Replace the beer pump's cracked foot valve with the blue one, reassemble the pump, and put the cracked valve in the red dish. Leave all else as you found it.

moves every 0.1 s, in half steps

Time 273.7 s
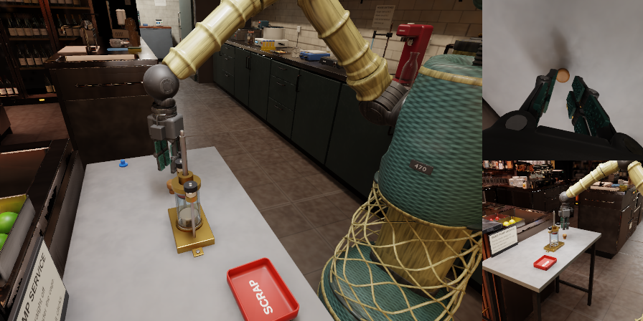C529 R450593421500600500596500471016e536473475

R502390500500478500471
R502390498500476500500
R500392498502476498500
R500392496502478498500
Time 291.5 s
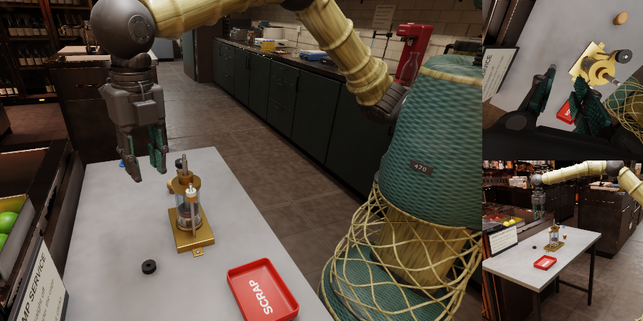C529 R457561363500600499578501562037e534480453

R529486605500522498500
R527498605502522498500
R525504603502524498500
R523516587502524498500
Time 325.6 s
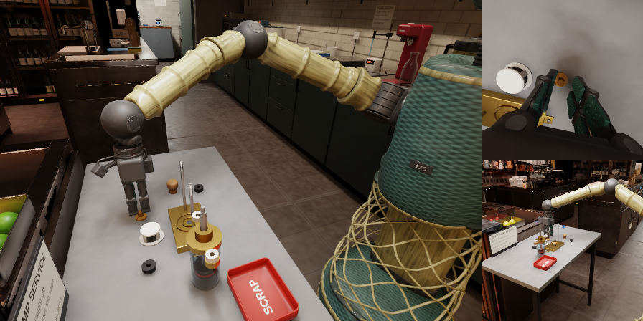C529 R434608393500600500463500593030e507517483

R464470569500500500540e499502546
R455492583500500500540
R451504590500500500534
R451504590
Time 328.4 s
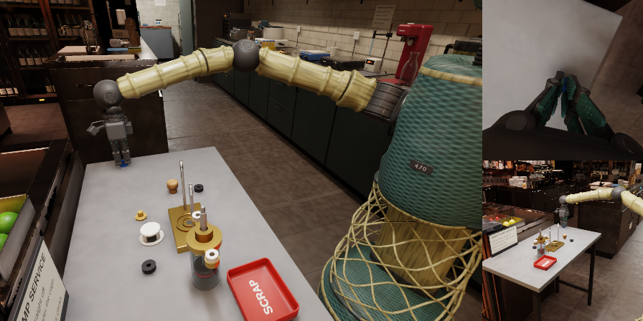C529 R397615460500600500463500593008e504533510

R502458496
R513438480e510474504
R527432463e510468504
R542454439e510468498
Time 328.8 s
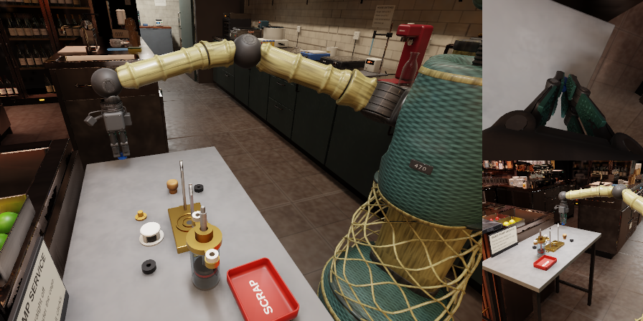C529 R400604456500600500463500593007e506528511

R553484422e508472492
R557500414e505476484
R557498414e505478484
R559498414e505480480
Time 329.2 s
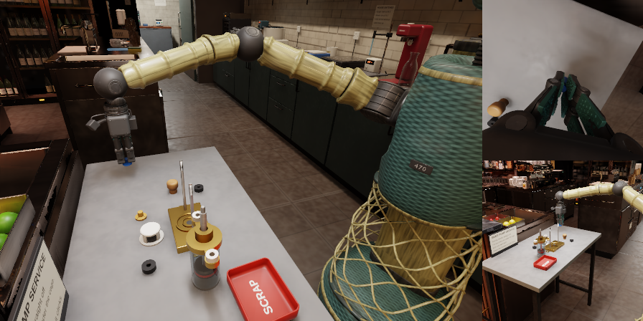C529 R411602439500600500463500593007e507522508

R559498414e503480476
R559500414e503482472
R559498412e503482468
R559498414e503482464
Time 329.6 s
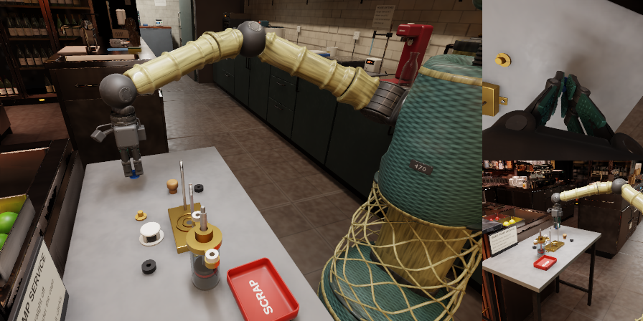C529 R422602423500600500463500593007e508518502

R559498414e501482460
R557500414e501486458
R559500412e501486454
R557500414e504486452
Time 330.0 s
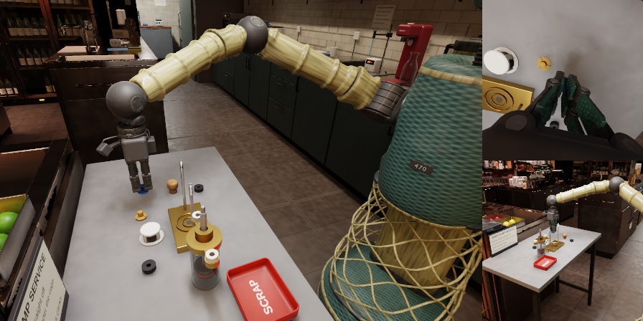C529 R436602401500600500463500593007e508514493

R559498414e506484448
R559498414e506488446
R561498416e506490450
R570500438
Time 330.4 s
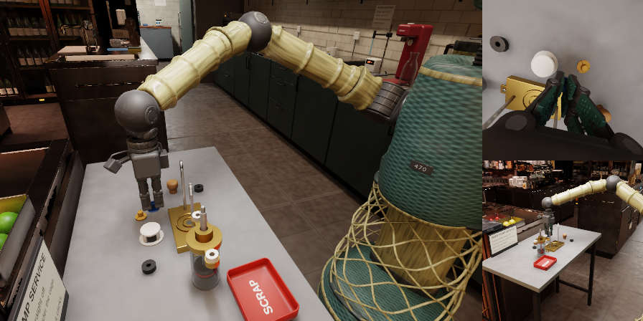C529 R449602383500600500463500593007e509511481

R583500465
R592500501
R587506523
R557524524
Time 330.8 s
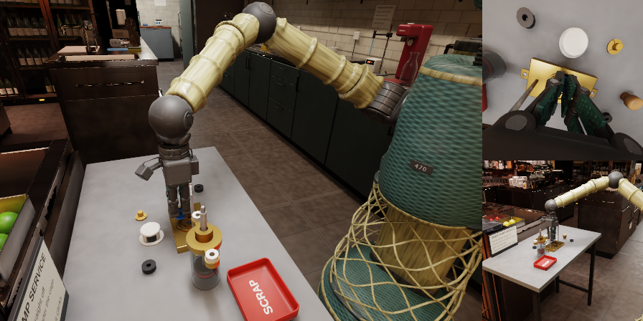C529 R467603381499600500463500593007e512505484

R522540513e494512512
R504540502e490520500
R500526500e494514498
R502508500
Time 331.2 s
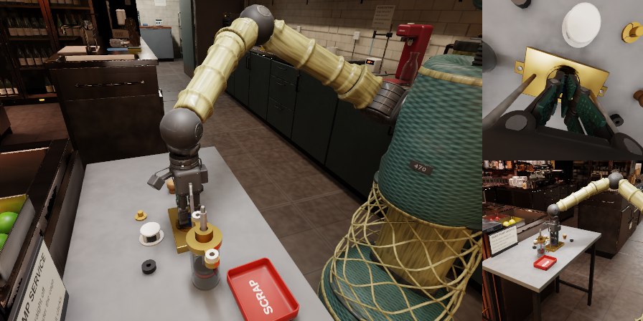C529 R470610382500600500463500593008e511507485

hold
hold
R500504500500500500522
hold
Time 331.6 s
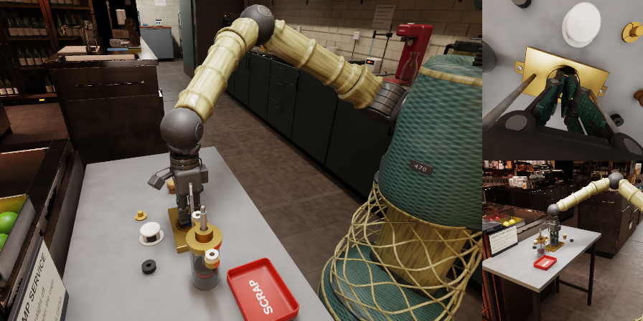C529 R470610382500600500463500593011e511507485

R500500500
R500492500
R500476500
R496464498
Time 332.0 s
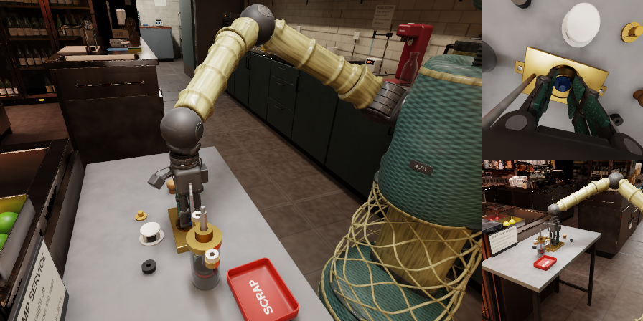C529 R470609382500600500463500593030e512506486

R470464487
R439476474500500500540
R419496465500500500540e486532450
R415508465500500500540e484540445
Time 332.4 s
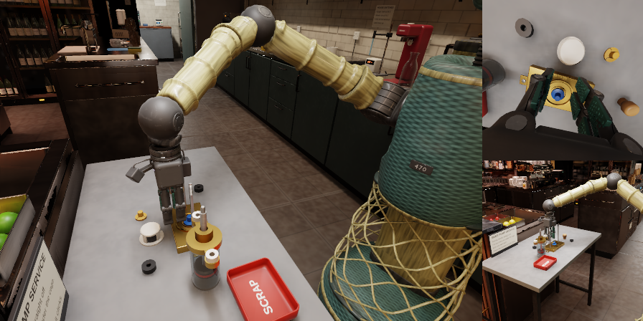C529 R458604377500600500463500593053e511509479

R433508474500500502527e488532452
R457504481e493522468
R480502491500500502500
hold
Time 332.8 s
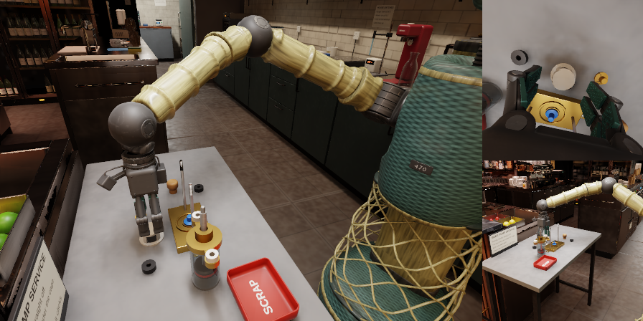C529 R448605373500600500463500593080e509514472

hold
hold
R500516498500500500480
R500534498
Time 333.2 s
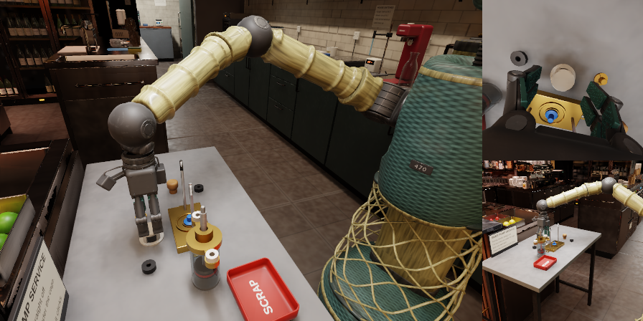C529 R448606373500600500463500593080e509515471

R500540500
R500532500
R500516500
R500506500500500502460
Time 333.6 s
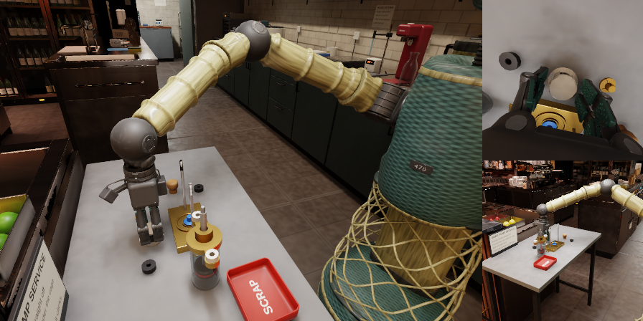C529 R448613373500600500463500593060e508517470

R500502500500500502460
R502500500500500500460
R502500498500500500490
R500500498500500500490
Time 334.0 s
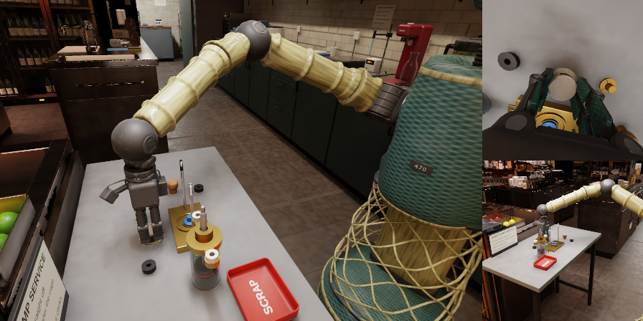C529 R448613373500600500463500593043e508517470

R500500500500500500490
hold
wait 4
R500502498
hold
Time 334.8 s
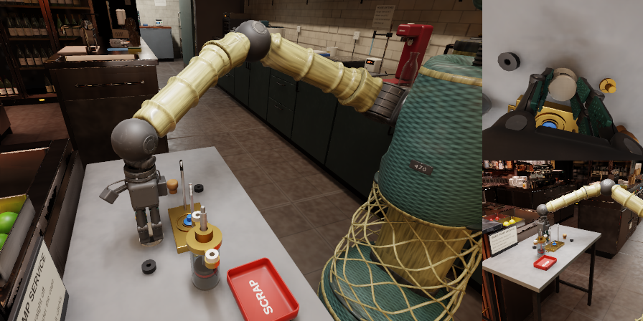C529 R447613373500600500463500593043e508517470

hold
R502502500
hold
R502498500
R500480500
R502456500
R512428504e509470516
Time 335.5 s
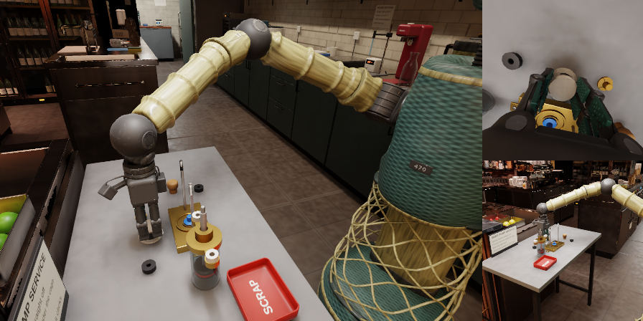C529 R448609373500600500463500593043e508515471

R528418511
R555442522
R583478533
R591508537e512472558
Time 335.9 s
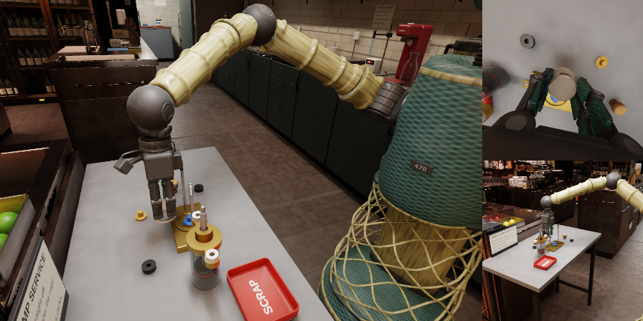C529 R459598378499600500463500593043e512505480

R581524533
R549542520
R518550505
R502544500
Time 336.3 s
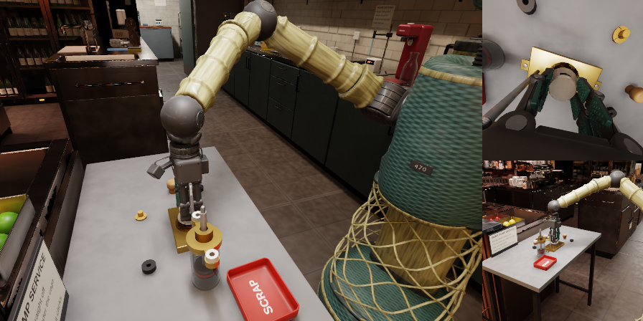C529 R470605382499600500463500593043e513505486

R498528500
R502512500
hold
hold
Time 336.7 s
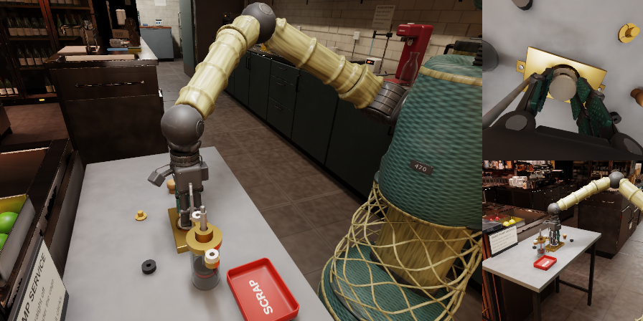C529 R470608382500600500463500593043e512506485

hold
R500504500500500500511
hold
R500500500
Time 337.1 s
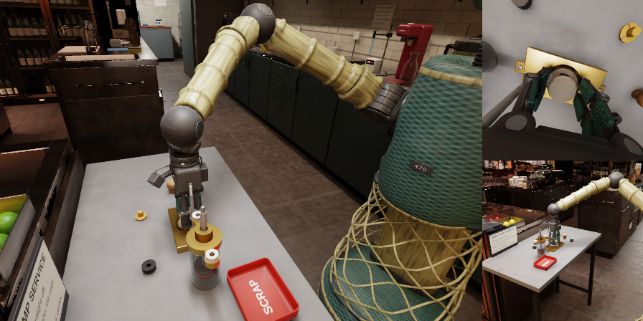C529 R470609382500600500463500593054e512506485

R500492500
R502478500
R504464500
R520460507e509482518
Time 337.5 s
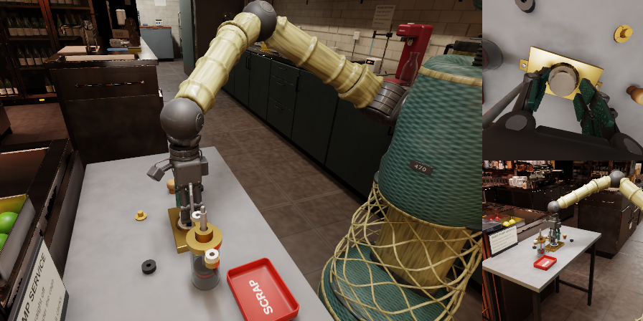C529 R470604382500600500463500593054e513504486

R536462513500500502500e511478530
R549478520496500510500
R555492522493500518500
R559498522489500530500
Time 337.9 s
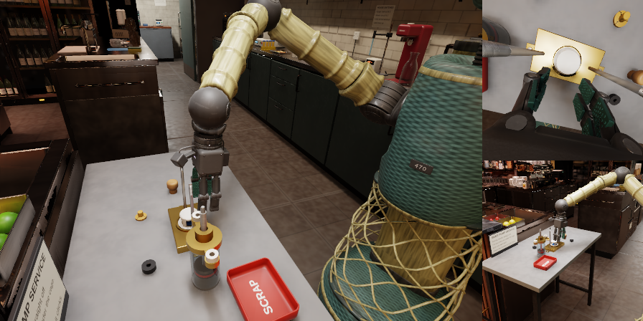C529 R481600387490599496463500593054e517497494

R557496522485500536500e541446543
R561496520485500534500e541448535
R562498516489500528500e537454517
R560500496493500520500e528462489
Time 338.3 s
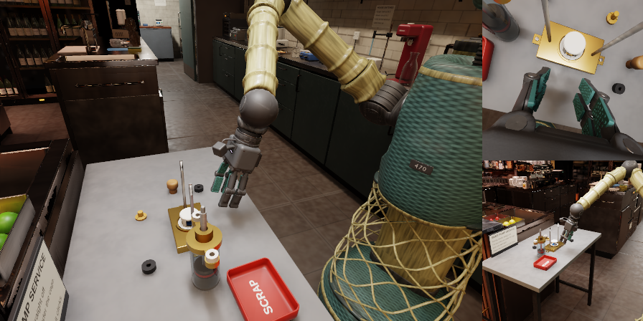C529 R494599390467593487463500593054e525486501

R559500472496500512521
R548502447493500516500
R536504431491500528500e523468409
R530504425487500538500e521474397
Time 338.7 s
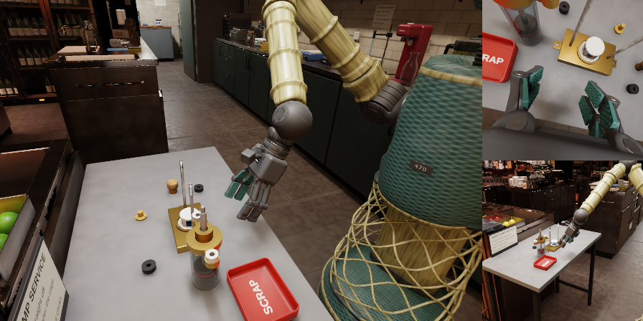C529 R503600378452586482463499593075e530479488

R531504421483500543500e520484389
R529502421481500545500e516496382
R525504421481498545500e510512378
R506506422481498545500e506526380
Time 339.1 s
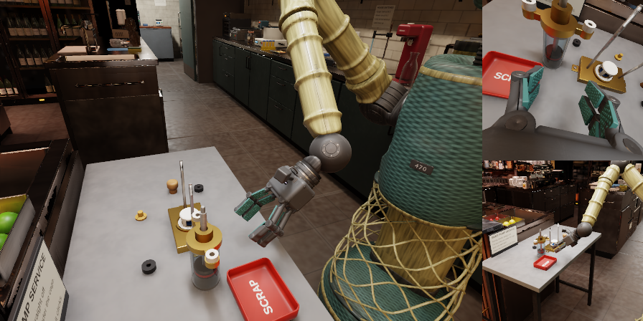C529 R509601362427562471463500593075e534477463

R488508426483500543500e502538388
R474508447487500534500e495538420
R469506471491500522500e491528458
R476502491496500512500
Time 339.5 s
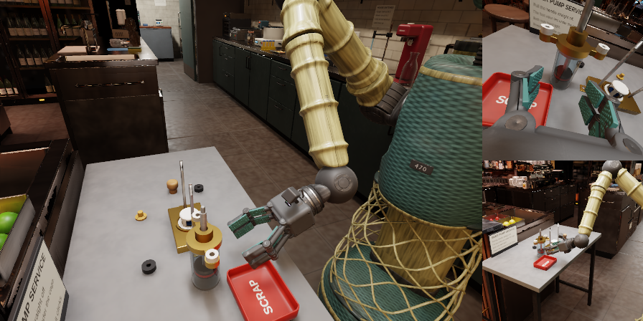C529 R504603352416543467463500593075e533484446

hold
hold
hold
hold
R500500500
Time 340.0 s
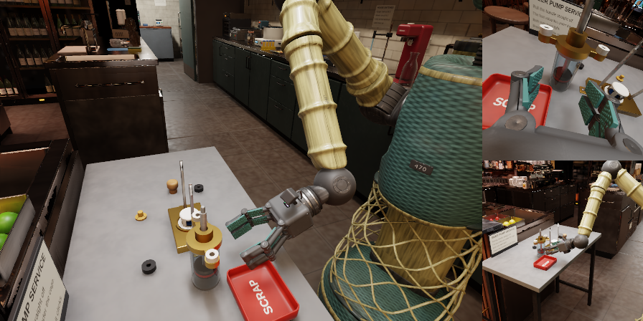C529 R503603352416542467463500593075e533485445

R492502496
R474506489500502500500
R459510483
R453512480500502500500e484522493
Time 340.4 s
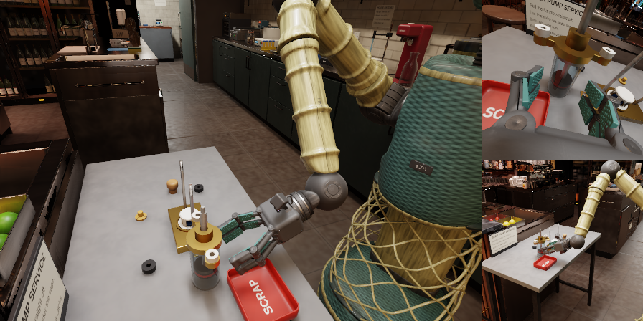C529 R497604349415542468464500593075e532487444

R453512480
R453510482
R461508483
R466504485
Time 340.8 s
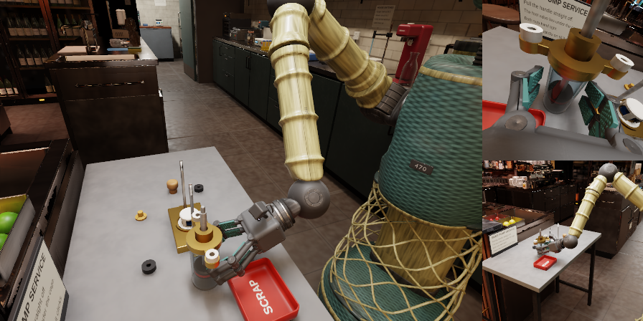C529 R487606345415542468465500594075e529491442

R476504491e490512502
hold
R498502500500500500460
R502502500500500500460
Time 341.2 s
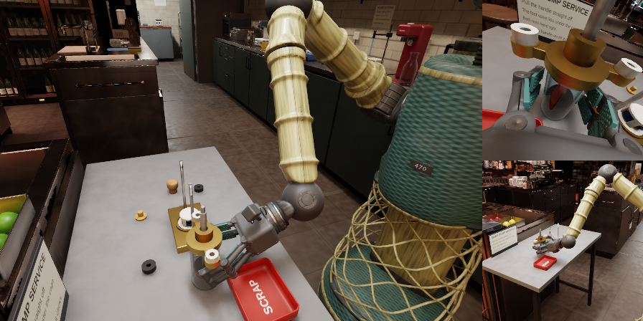C529 R485607345415542468465500594063e528492442

R502502500500500500460
R500502500500500500460
R500502500500500500490
R500502500500500500490
R500502500500500500490
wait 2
R500486500
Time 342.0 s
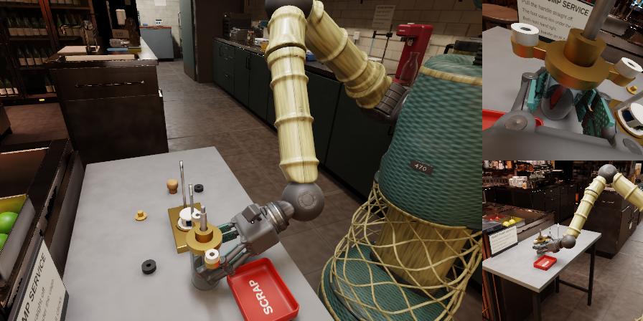C529 R485607345415542468465500594057e528492442

R500466500
R502440500e517466525
R506424502e521458533
R510426514e523456539
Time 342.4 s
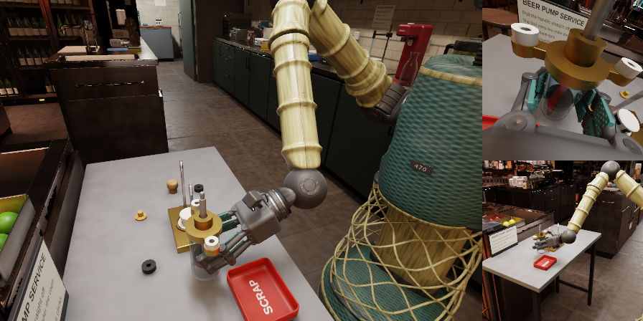C529 R485597345415543468465500594057e531486447

R517434525
R529452541
R534470553e511470546
R530486563
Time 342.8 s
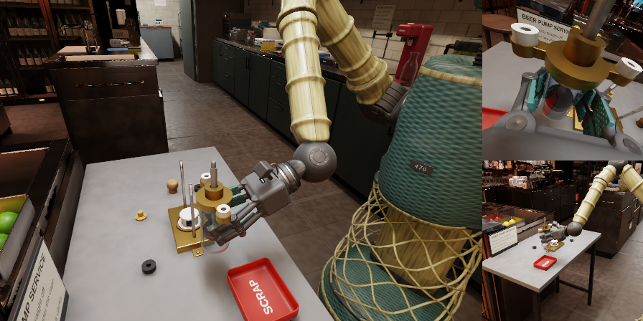C529 R490587353415542468465500594057e535478457

R520494569500500500500
R504496568
R488496570500500500500e490498568
R476496569e488502574
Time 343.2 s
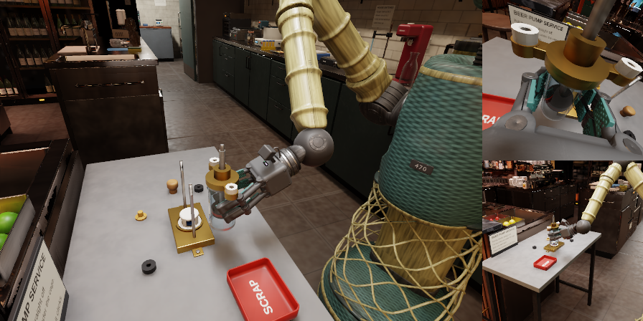C529 R492586366415542468464500593057e535475469

R472498569500500500500e490504572
R474496567
R474496563
R461498545
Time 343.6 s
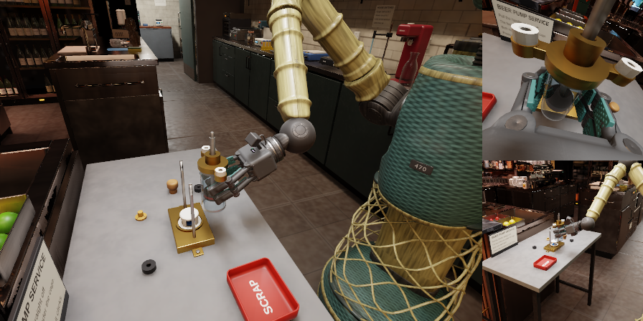C529 R485586382416542467464500593057e533476485

R447500522e487514536
R442500498
R444498484
R459496483
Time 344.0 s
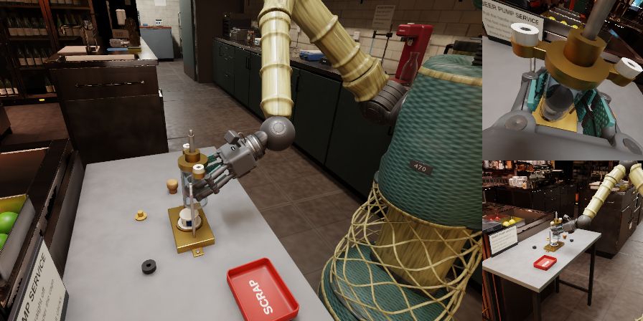C529 R473587383416543467464500593057e530479488

R472496487
R486496494
hold
hold
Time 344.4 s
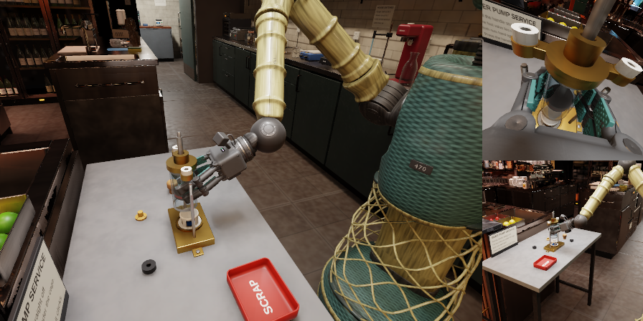C529 R469587382415542468464500593057e530479487

hold
R504496500500498500500
hold
R506496502
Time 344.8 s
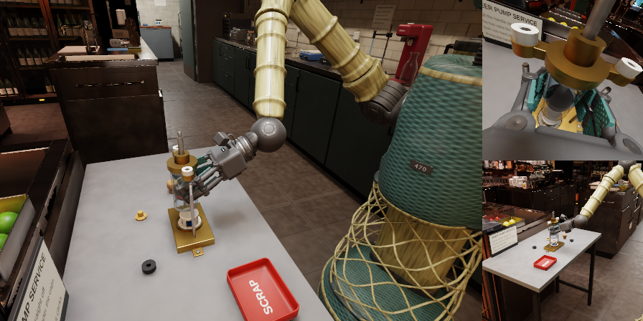C529 R469587382416543467463500593057e530479487

R510498502
R510502500
R506506500
R502508500
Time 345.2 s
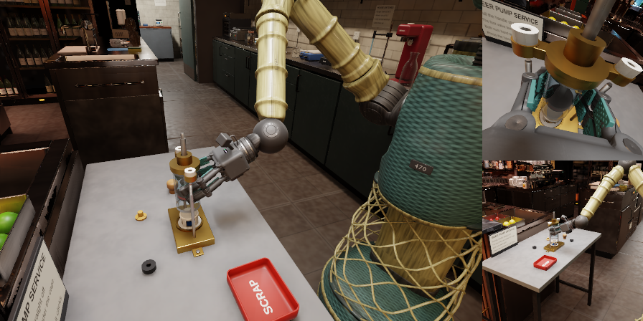C529 R470588382416543467463500593057e529480487

R502506500
R502506500
R504508500e490512500
R502508500
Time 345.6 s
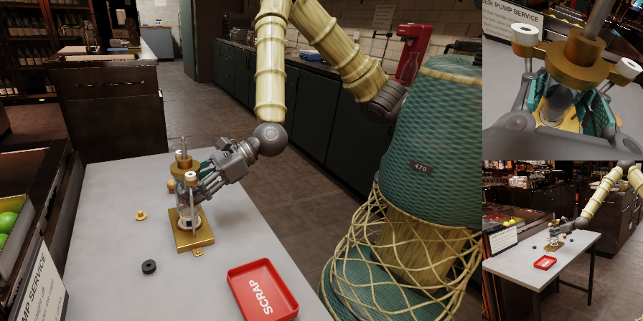C529 R470591382416543467463500593057e528481486

R502508500
R502508500
R502508500500500502500
R502506500
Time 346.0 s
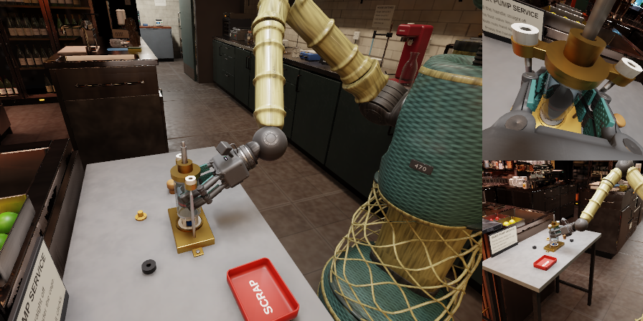C529 R470593382416542467463500593057e526483485

R502508500
R502508500
R502508500
R502506500
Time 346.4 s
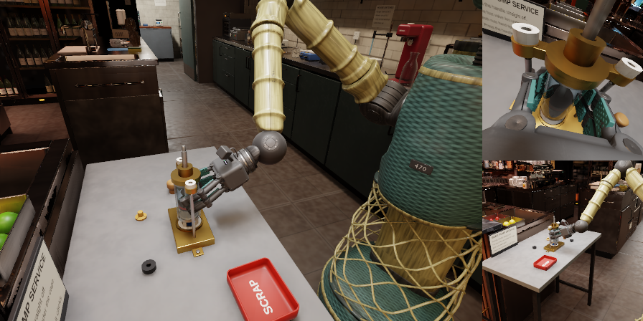C529 R470596382416542467463500593057e525485484

R502506500
R502506500
R502508500
R502508500
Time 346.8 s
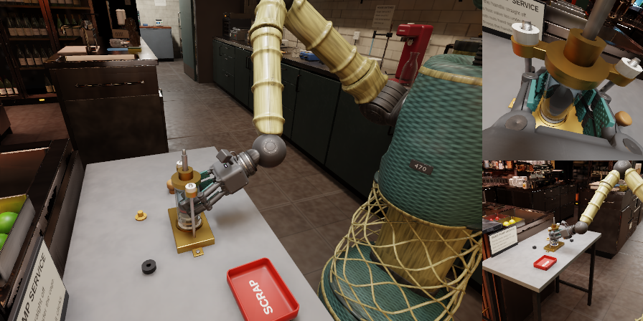C529 R470598382416542467463500593057e524486483

R502508500
R502508500
R502508500
R502508500
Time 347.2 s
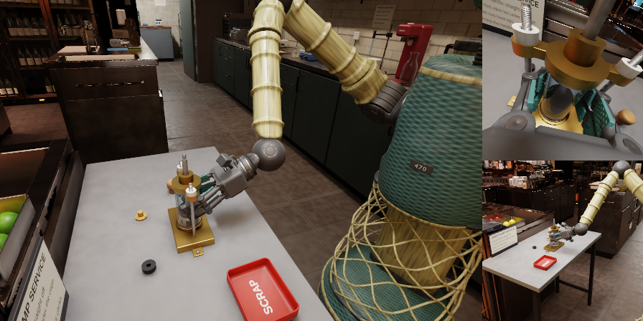C529 R470601382416542467463500593057e523488482

R502506500
R502496500
hold
hold
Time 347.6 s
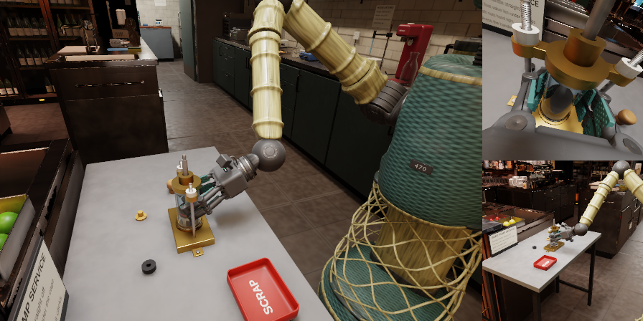C529 R470601382416542467463500593057e523488482

hold
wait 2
R504496498500500500510
R504498498500500500509
R504500500
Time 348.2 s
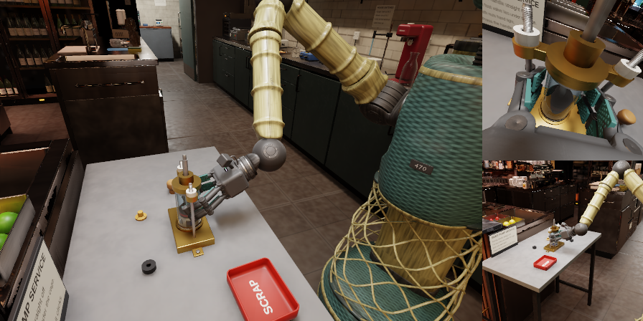C529 R471601382416542467463500593066e523487482

hold
R506500502
R520496509
R538492515
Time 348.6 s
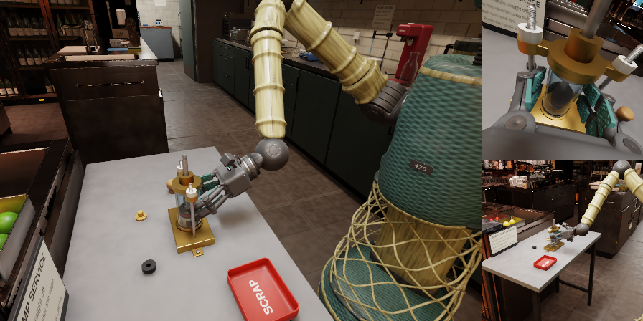C529 R473600383416542467463500593066e524487482

R563488526e513482518
R581486535e517478525
R571486544e517480533
R548492550502500498500e513484542
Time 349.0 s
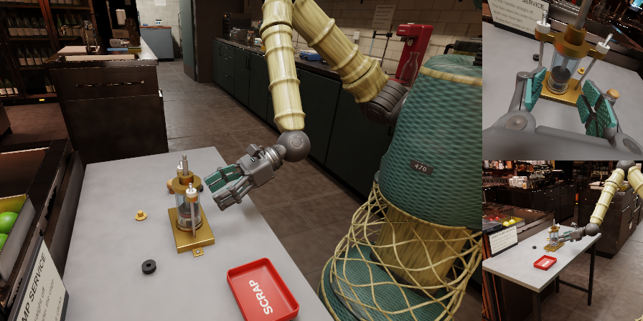C529 R488598391416542467463500593066e527483487

R518498555504500488500
R498502558509502476500
R490504558515502464500
R488504556517500457500
